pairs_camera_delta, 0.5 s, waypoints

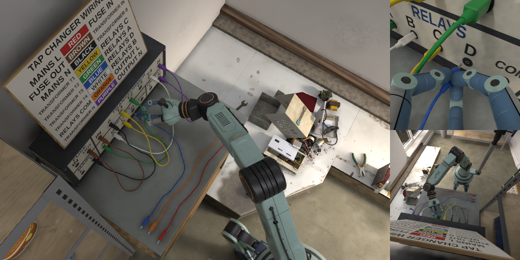R -186 -55 1300, -94 9 33, 19 -67 72, 3, tips 0 -13 145, 3 1 142, -10 8 145. Base. Camera 1246, 7 -39 -92

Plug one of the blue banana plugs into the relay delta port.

position x=+1 y=-3 z=+3 rotation rx=+1.3 ry=-0.6 rz=+3.5 grip=-3 thumb thumb_x=+0 thumb_y=+10 thumb_z=-5 index index_x=-5 index_y=-3 index_z=-3 middle middle_x=+12 middle_y=-10 middle_z=-8 | base forward=+0 left=+0 turn_left=+0.0
